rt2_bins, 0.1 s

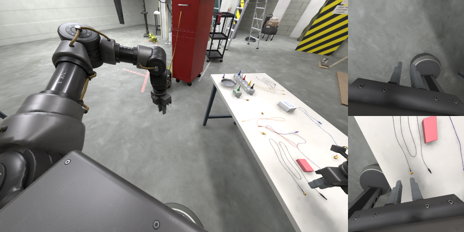R 471 -409 97, 0 0 -100, 39 -92 0, 22. L 530 309 142, 0 0 -100, -31 -95 0, 22. Base. Head 26 46. Camera 122 34 602, 62 31 -72, 44 -90 0

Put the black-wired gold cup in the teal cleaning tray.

0 125 121 120 128 128 128 203 128 128 128 128 128 128 203 128 128 128 128 128
